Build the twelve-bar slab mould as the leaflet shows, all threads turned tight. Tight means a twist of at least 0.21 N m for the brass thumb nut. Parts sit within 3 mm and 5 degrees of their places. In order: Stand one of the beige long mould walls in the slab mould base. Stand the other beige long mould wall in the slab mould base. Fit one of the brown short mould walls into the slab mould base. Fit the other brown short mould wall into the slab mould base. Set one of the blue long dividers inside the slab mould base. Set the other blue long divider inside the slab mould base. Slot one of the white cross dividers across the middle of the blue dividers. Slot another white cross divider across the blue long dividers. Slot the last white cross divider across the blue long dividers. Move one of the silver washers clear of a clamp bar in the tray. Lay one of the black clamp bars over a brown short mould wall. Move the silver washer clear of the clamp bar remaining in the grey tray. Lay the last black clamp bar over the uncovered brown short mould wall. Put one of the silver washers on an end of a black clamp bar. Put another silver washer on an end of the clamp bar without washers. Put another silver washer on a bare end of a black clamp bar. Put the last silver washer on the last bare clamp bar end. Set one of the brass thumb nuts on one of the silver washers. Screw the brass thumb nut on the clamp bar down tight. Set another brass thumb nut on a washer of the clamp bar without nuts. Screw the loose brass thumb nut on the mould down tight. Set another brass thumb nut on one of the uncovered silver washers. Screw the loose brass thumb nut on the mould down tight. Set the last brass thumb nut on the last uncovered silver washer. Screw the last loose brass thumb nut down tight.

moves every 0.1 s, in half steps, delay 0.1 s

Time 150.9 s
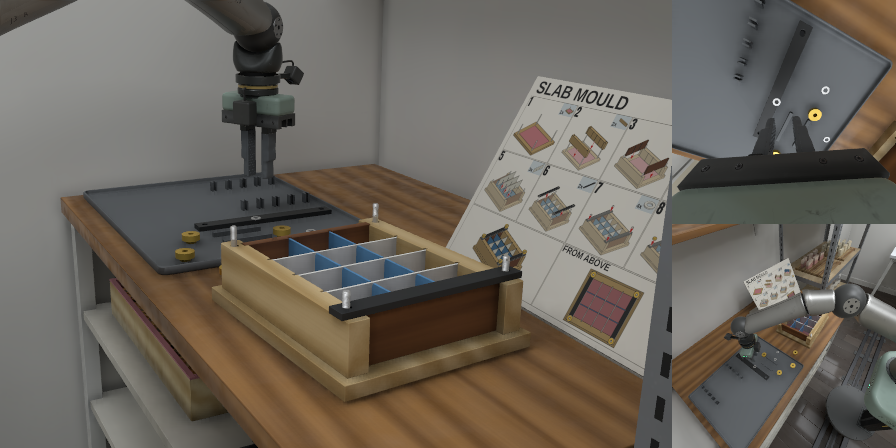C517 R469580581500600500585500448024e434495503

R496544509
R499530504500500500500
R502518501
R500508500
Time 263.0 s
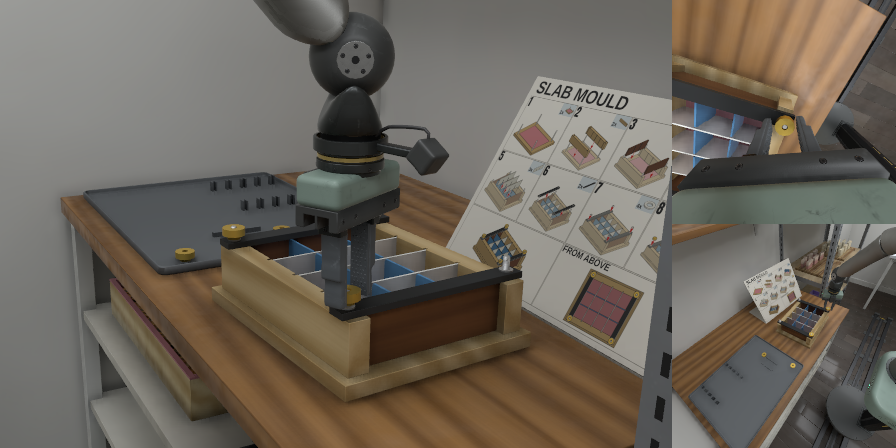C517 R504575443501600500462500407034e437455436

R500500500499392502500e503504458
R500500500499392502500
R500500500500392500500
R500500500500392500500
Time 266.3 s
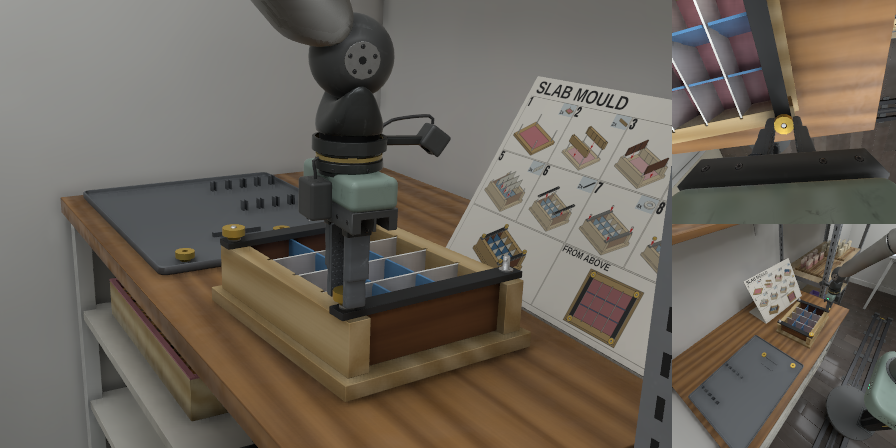C517 R503575443500600500523500403025e438456430

R504500501501610498500
R504500500501610498500
R504500500498610499500
R504500500498610499500
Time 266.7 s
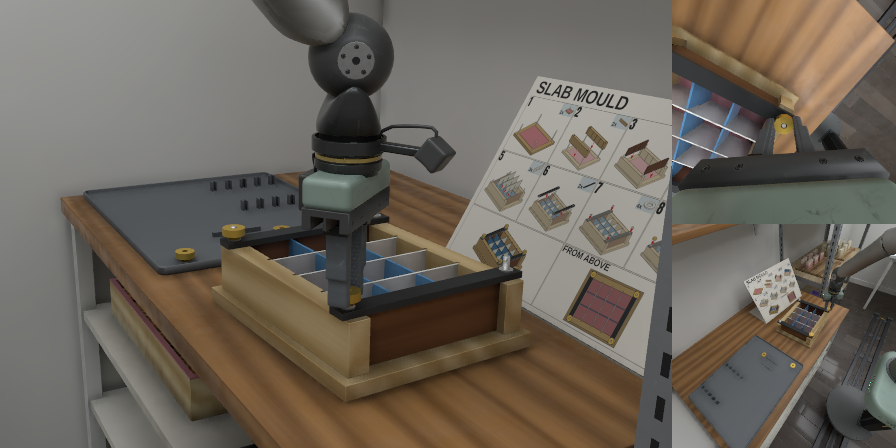C517 R503575443500600500444500417025e437455438

R504500500501610498500
R505500498501610498500
R503500497498610499500e499502532
R503498497498610499500
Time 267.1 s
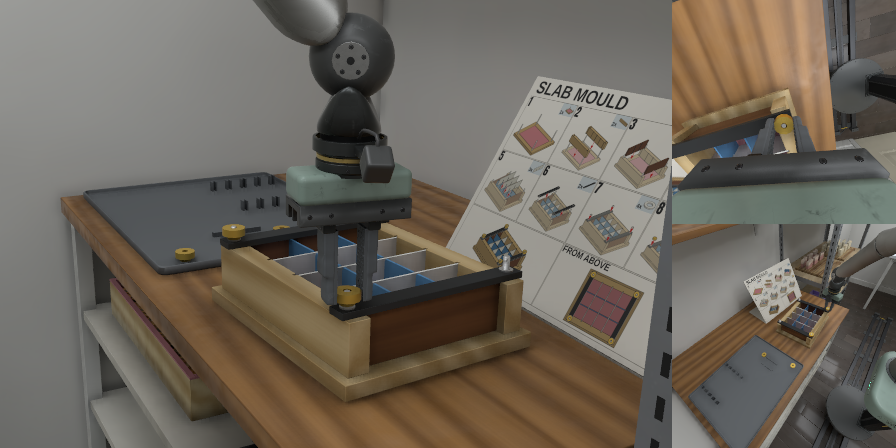C517 R504575443500600500401500487025e437456446

R503498497500610500500
R501498496500610500500
R501498498498610499500
R501498498498610499500
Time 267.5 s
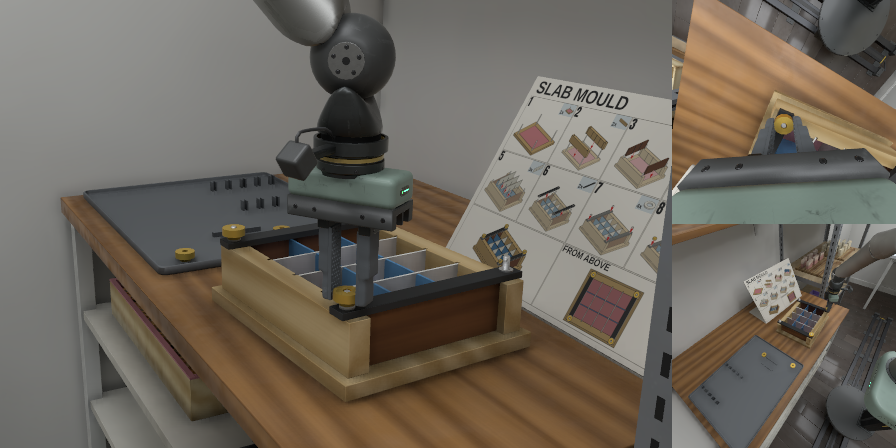C517 R504575443500600500418500557025e436457452

R501498498500608500500
R501498498500608500500
R501498498500600500500
R500498500500562500500
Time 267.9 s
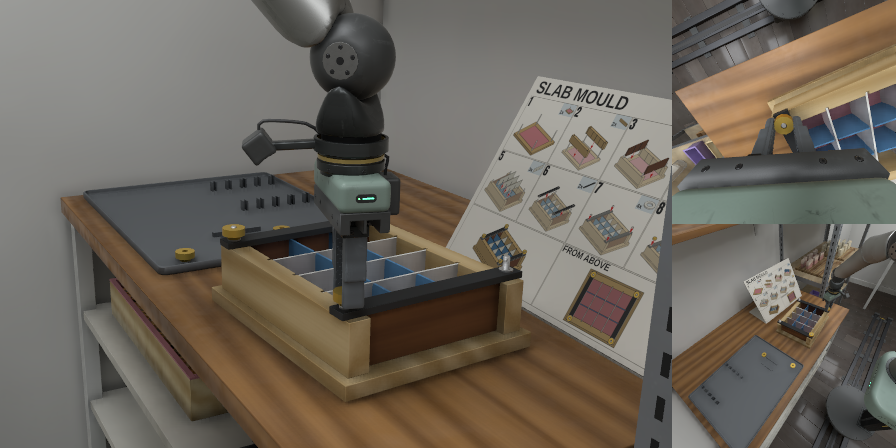C517 R504575443500600500495500600025e436460463

R500498500498522499500
hold
hold
R500498500500498500510
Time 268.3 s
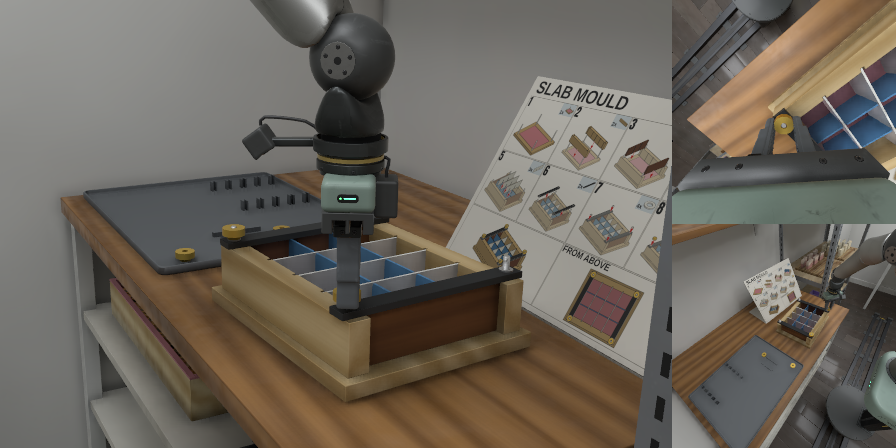C517 R504575443501600500505500600025e436460464

R500498500500498500509
hold
hold
R500500500500492500500
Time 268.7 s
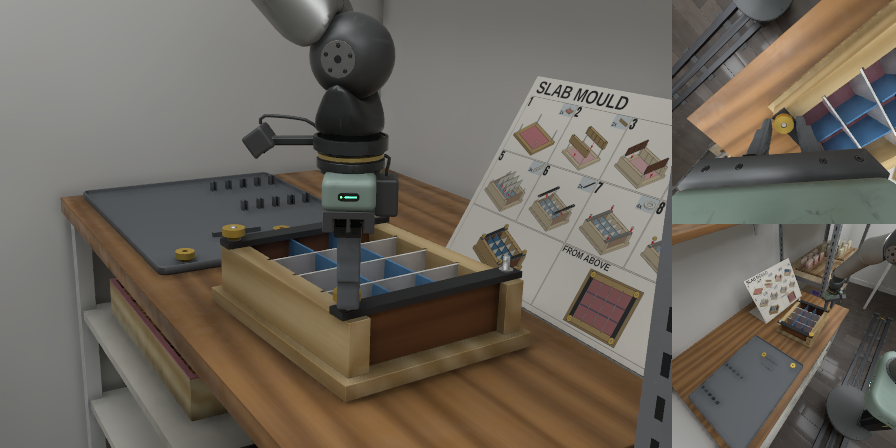C517 R504575443501600500504500600034e436460464

R500500500500454500500
R500500500500414500500e501488464
R499500497500396500500
R498500499500392500500
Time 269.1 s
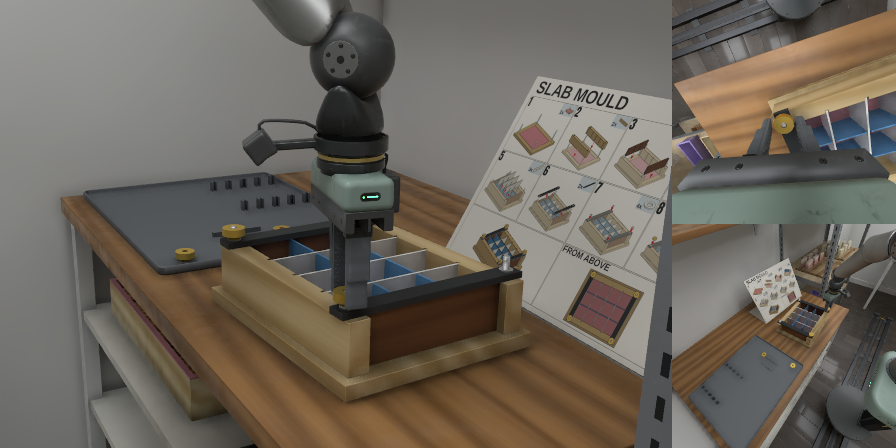C517 R504575443500600500451500587034e436458457

R499500502498390499500
R500500500498390499500
R500500500500392500500
R500500500500392500500
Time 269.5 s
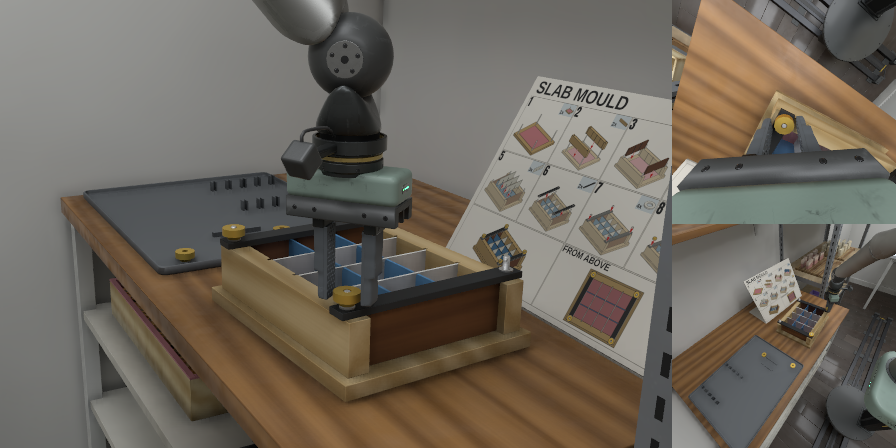C517 R504575443501600500405501531034e436456452

R500500500499392502500
R500500500499392502500e506496457
R501500498500392500500
R501500498500392500500
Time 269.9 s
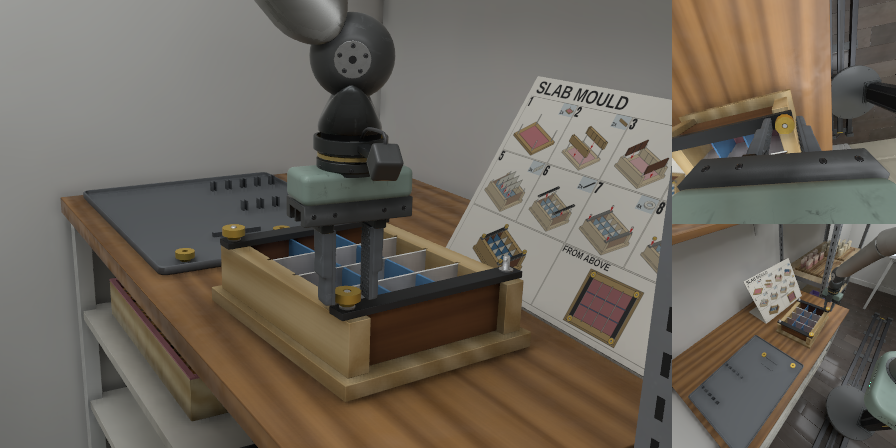C517 R504575443501600500419500442034e437455441

R499500502500392500500
R500500500500392500500
R500500500499392502500
R500500500499392502500
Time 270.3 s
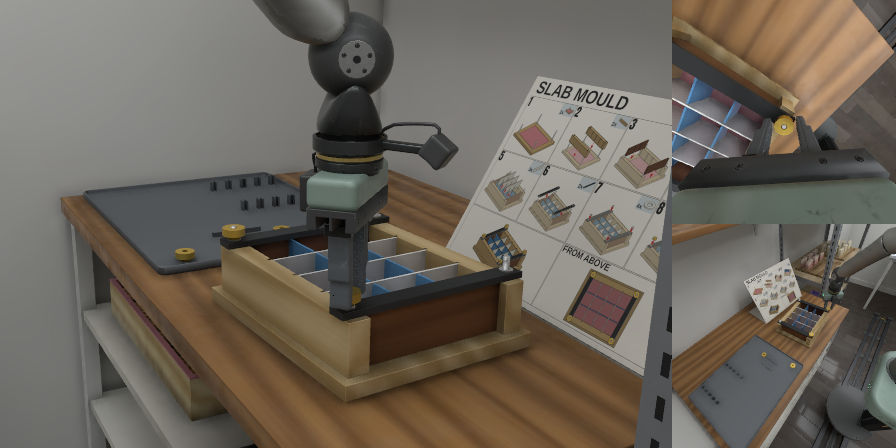C517 R504575443500600500489500401034e438455434

R500500500500392500500
R498500499500392500500
R500502500500392500500
R502500501500392500500
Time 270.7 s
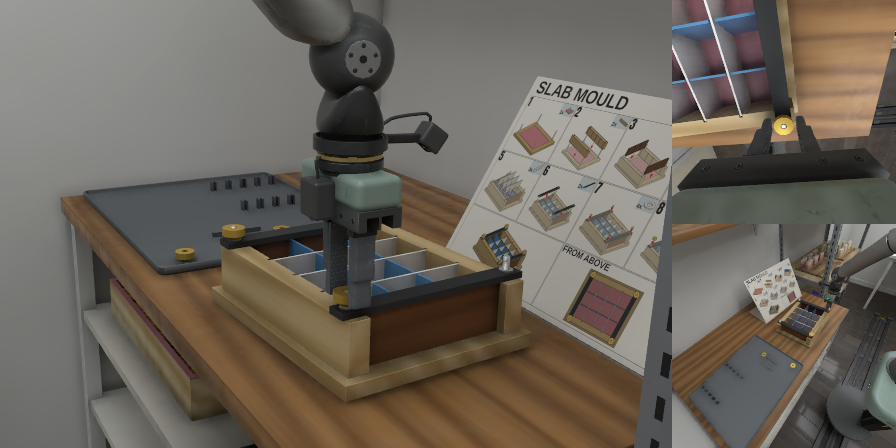C517 R504575443500600500566500425034e438456426

R500500500500392500500e504512456
R500500500500392500500
R500500500500392500500
R500500500500392500500
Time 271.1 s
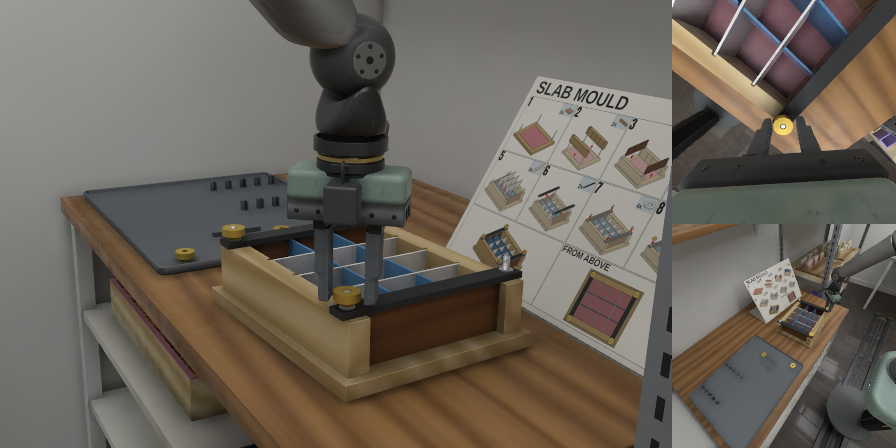C517 R504575443501600500600499499034e439459417

R498502499500392500500
R501500498500398500500
R500500500500432500500
R502500501500468500500
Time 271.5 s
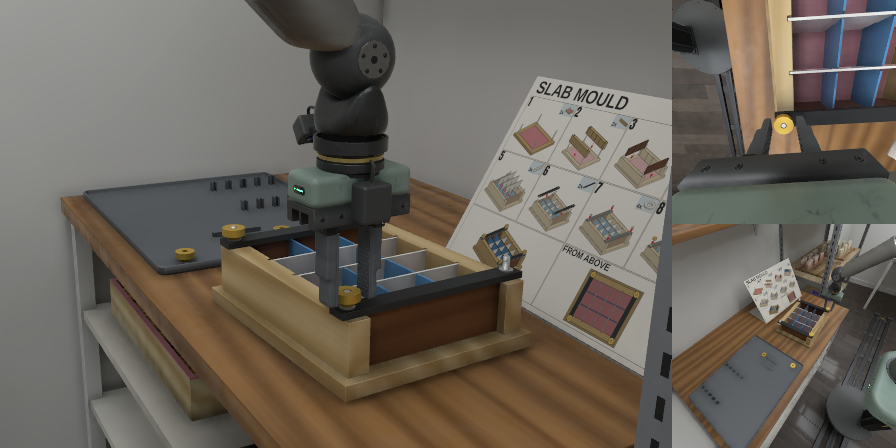C517 R504575443500600500577500564034e440462410

hold
R500500500500498500500
hold
R498500499500500500466
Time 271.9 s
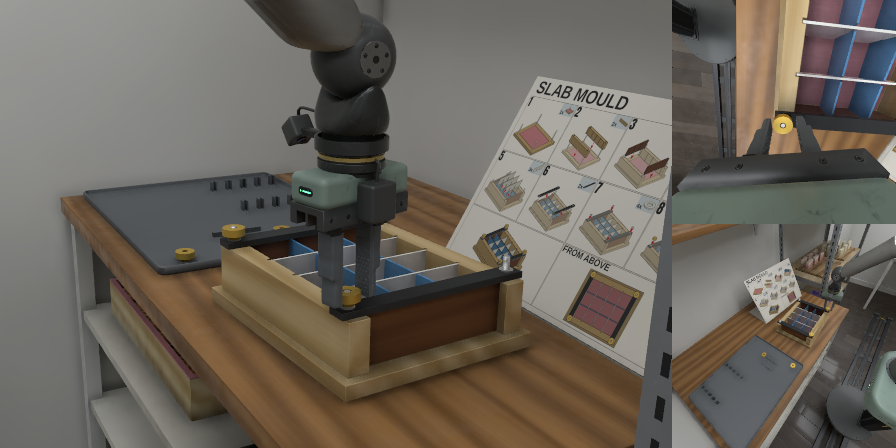C517 R504575443500600500573500568034e440462410

hold
hold
hold
R502500501500526500500
R502500501500570500500
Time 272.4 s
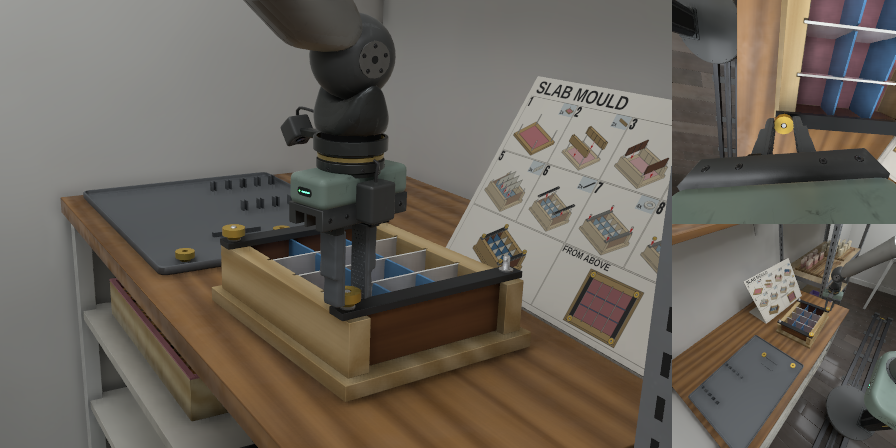C517 R504575443500600500573500568025e440462410

R501500503500600500500
R501500503500608500500e496486533
R501500503500610500500
R502500501500610500500
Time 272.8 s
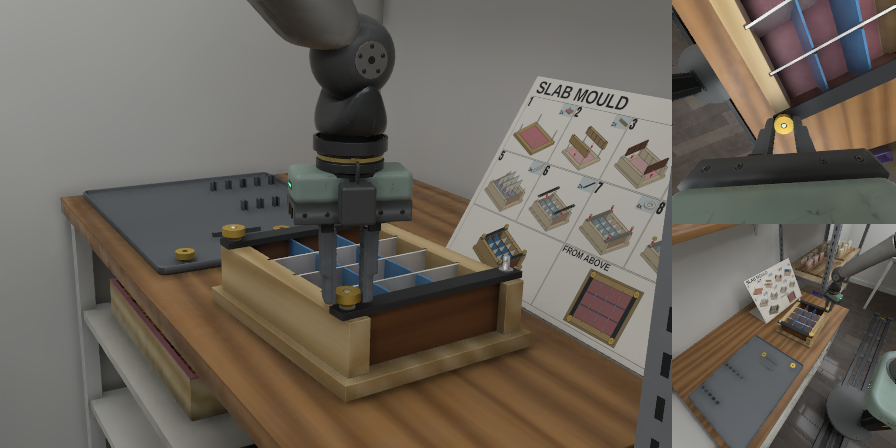C517 R504575443500600500600500509025e439459416

R502500501500608500500
R504500501500608500500
R504500501500610500500
R504500501500610500500
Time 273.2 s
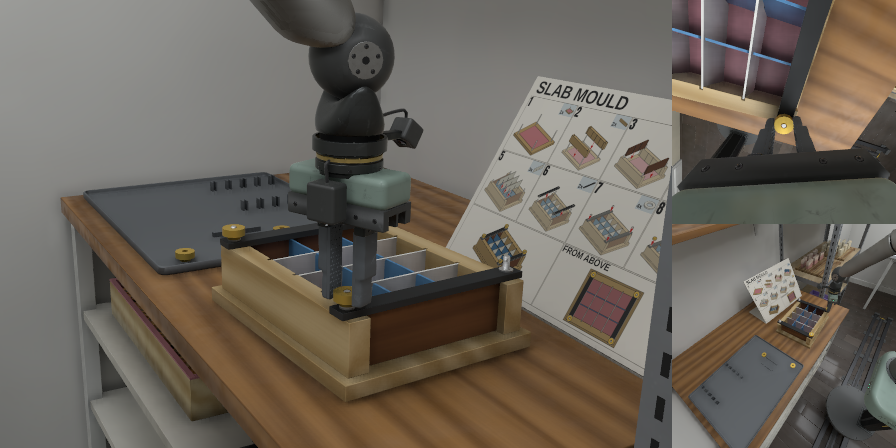C517 R503575443500600500573500432025e438457424

R504500501500610500500
R504500501500610500500
R504500500499610497500
R504500500499610497500e497498531
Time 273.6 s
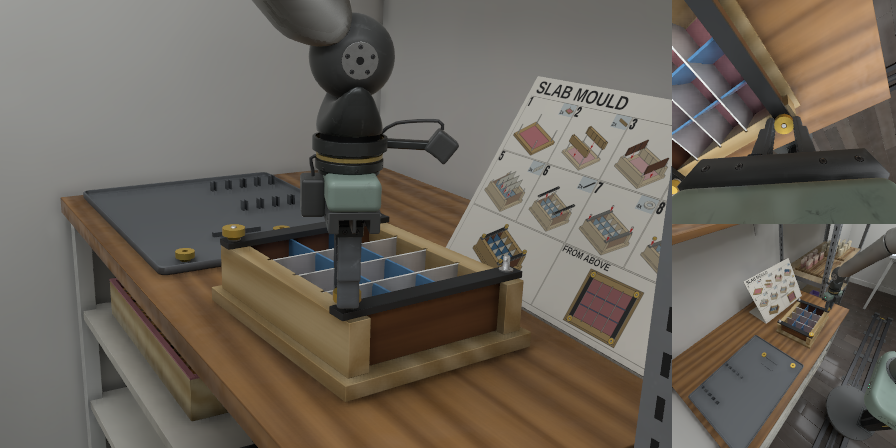C517 R503575443500600500488500401025e437455435

R504500500500610500500
R504500500500610500500
R504500500498610499500
R503498499498610499500
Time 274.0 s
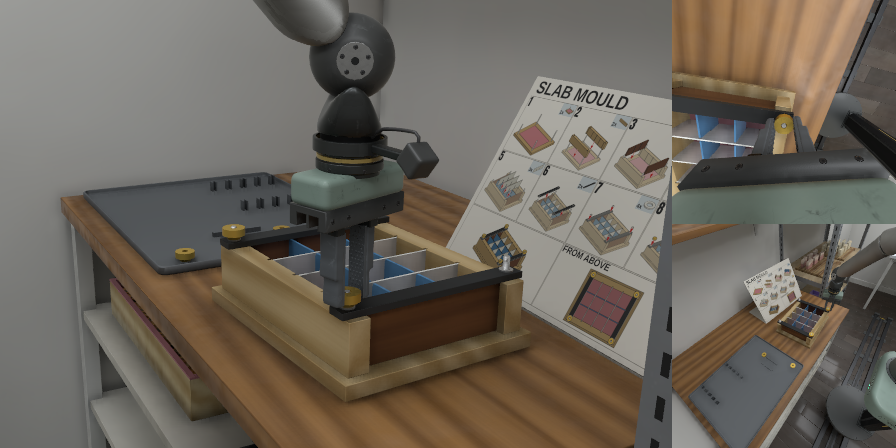C517 R503575443500600500418500443025e437455442

R503498499498610499500
R503498499498608499500
R503498499500608500500
R503498499500608500500
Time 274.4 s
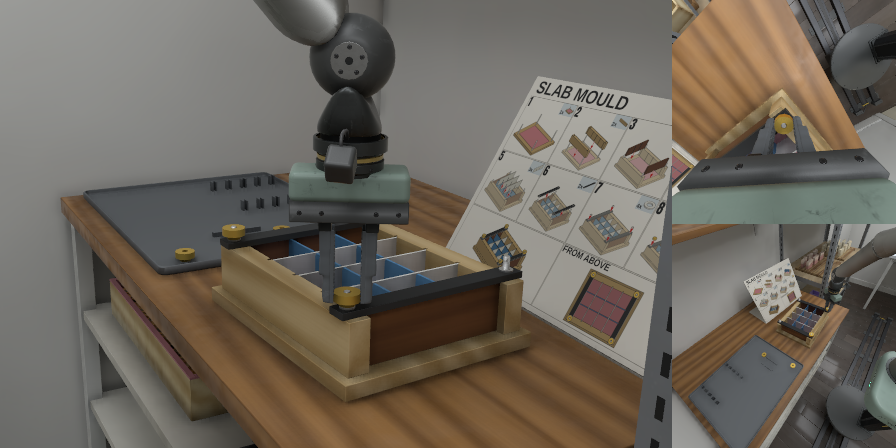C517 R504575443500600500403500522025e437456451

R501498498498610499500
R501498498498610499500
R501498498500608500500e498508533
R501498498500608500500
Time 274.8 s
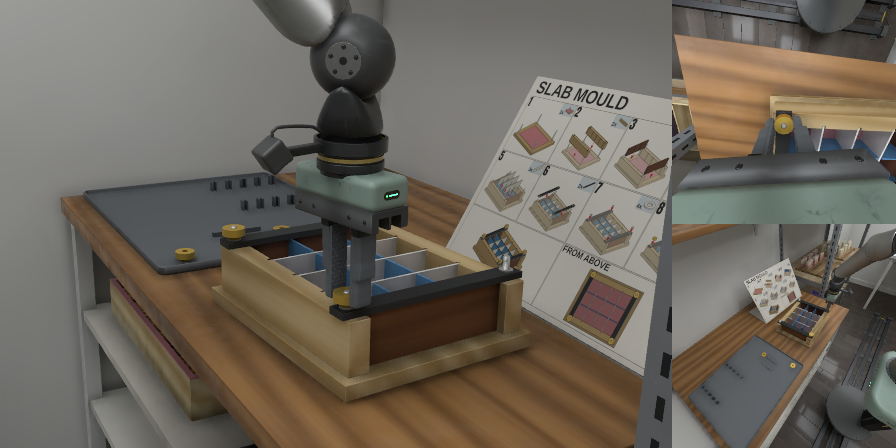C517 R504575443500600500452500588025e436458459

R500498500500584500500
R500498500500538500500
R500498500500508500500
hold
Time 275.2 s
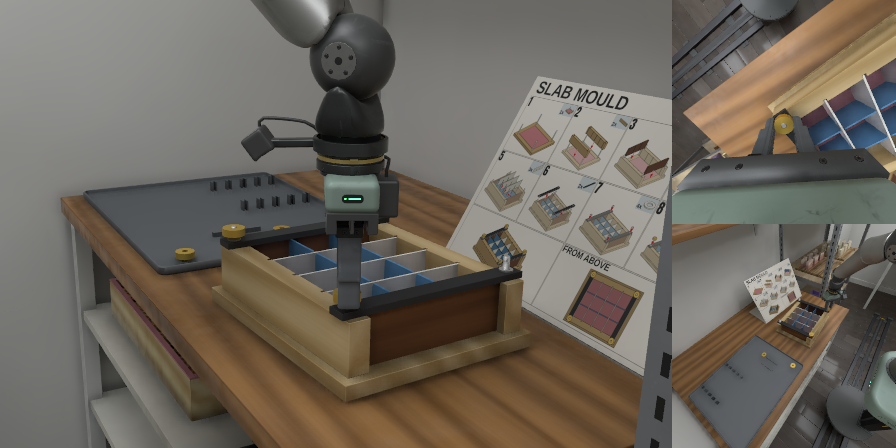C517 R504575443500600500498500600025e436460463

hold
R500498500500500500510
R500498500500500500509
hold
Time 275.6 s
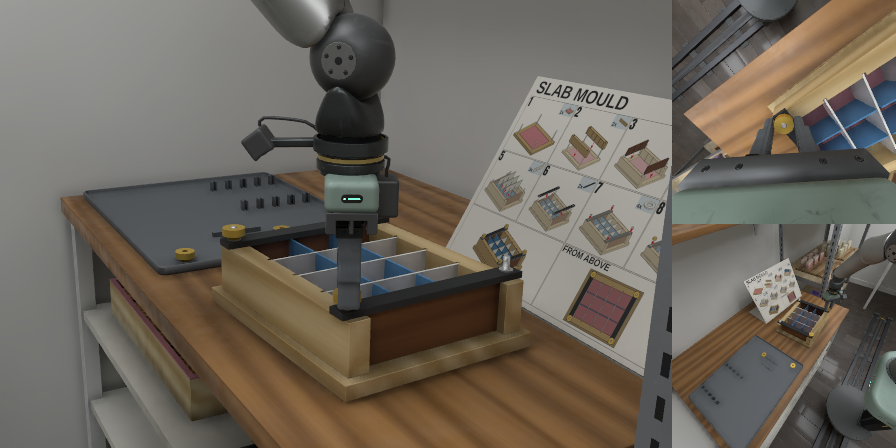C517 R504575443500600500498500600034e436460463

hold
R500500500500474500500
R500500500498430499500
R500500500498402499500
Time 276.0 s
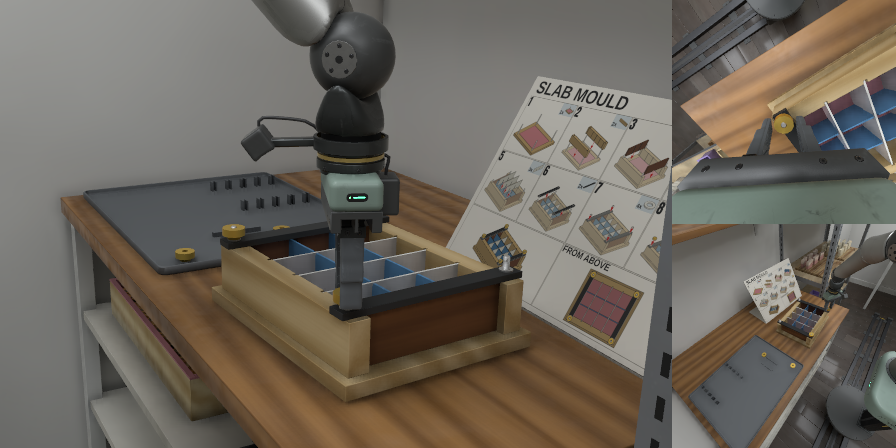C517 R504575443501600500474500596034e436459461

R498502499500392500500
R500500500500392500500
R500500500500392500500e502490456
R500500500499390502500
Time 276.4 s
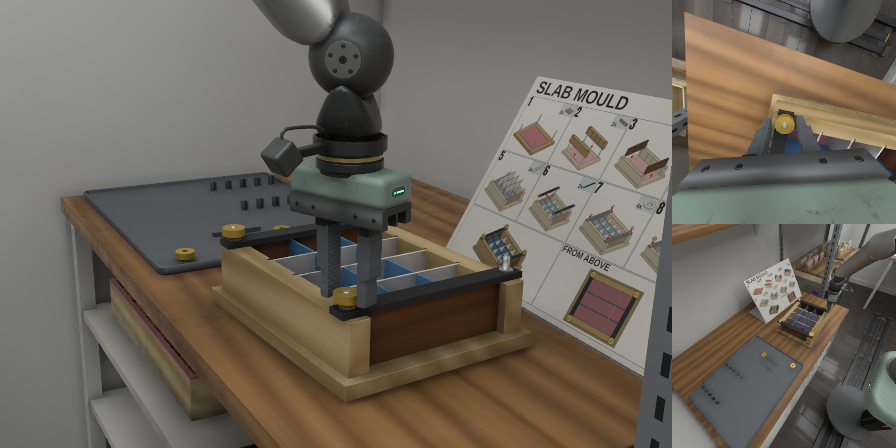C517 R504575443501600500416501555034e436457455

R501500498499392502500
R500500500500392500500
R500500500500392500500
R500500500500392500500
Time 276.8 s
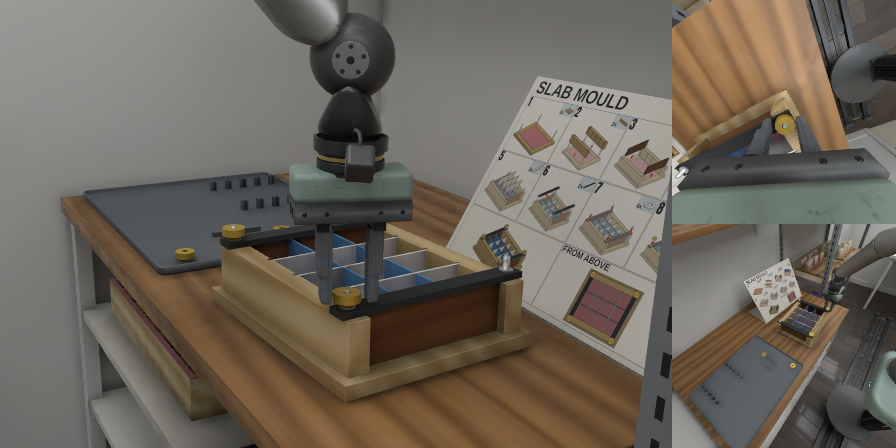C517 R504575443500600500407500464034e437455444

R499500502500392500500
R500500500500392500500
R500500500500392500500
R500500500499392502500
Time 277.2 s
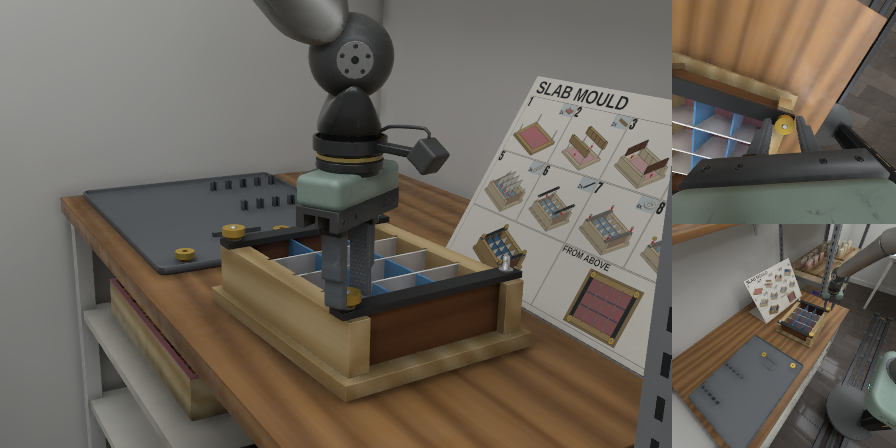C517 R504575443501600500464500407034e437455436

R498500499499392502500e503504458
R500500500500392500500
R501500498500392500500
R500500500500408500500
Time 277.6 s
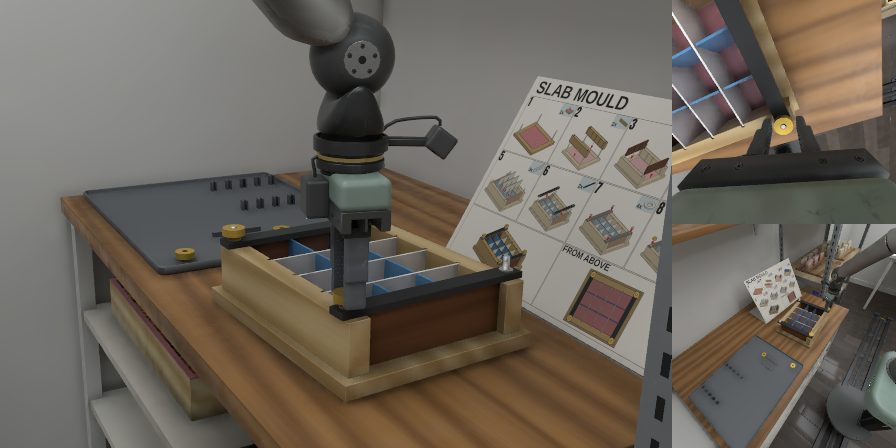C517 R504575443500600500545500411034e438456428

R500500500500436500500
R500500500500462500500
hold
R500500500500498500500
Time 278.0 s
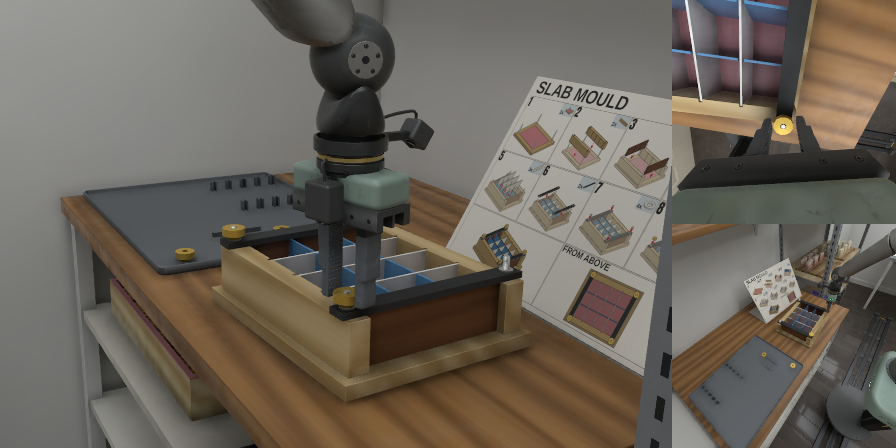C517 R504575443500600500572500431034e438457425

hold
R500500500500500500466
hold
hold
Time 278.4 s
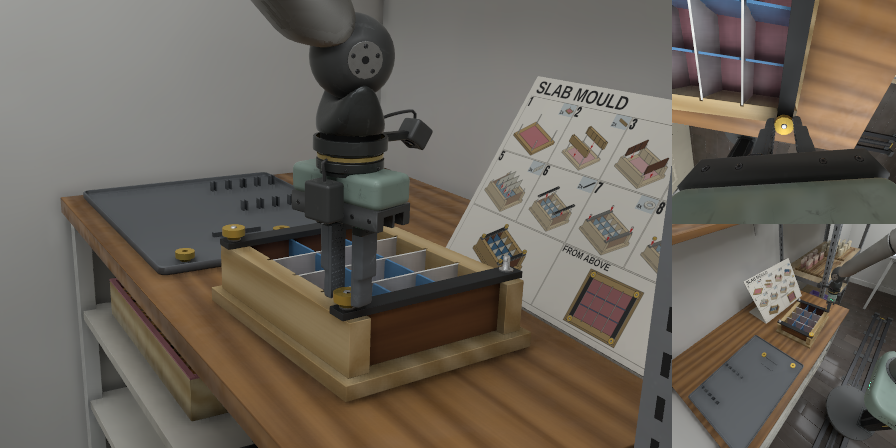C517 R504575443500600500572500431025e438457425

hold
R500500500500526500500
R500500500500570500500
R500500500500600500500
R500500500500608500500
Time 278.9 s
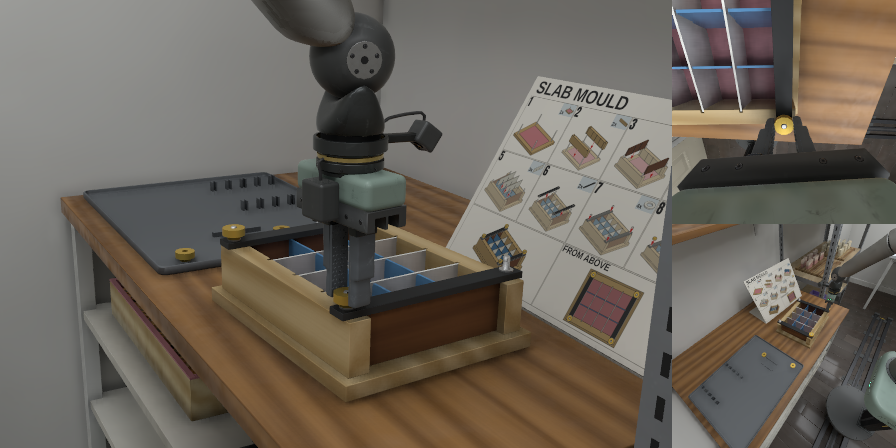C517 R504575443500600500543500410025e438456430

R500500500500608500500
R500500500500608500500
R500500500500608500500e498498529
R500500500500608500500
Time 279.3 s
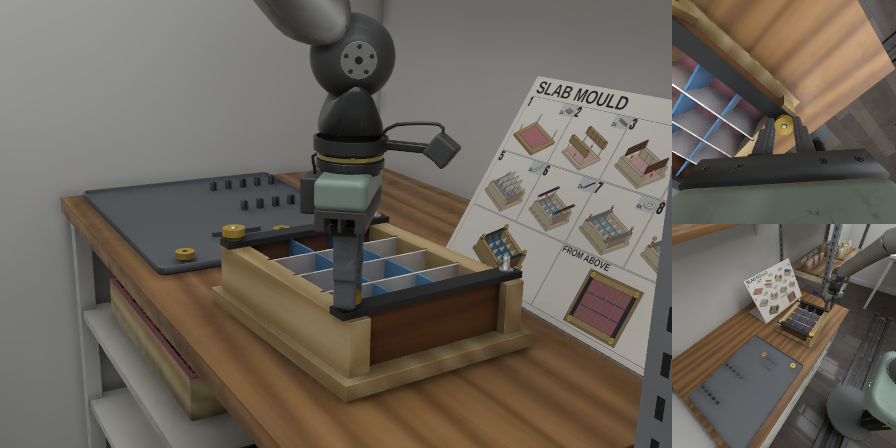C517 R504575443500600500462500407025e437455437

R500500500500608500500
R502500501500608500500
R502500501500608500500
R502500501500608500500
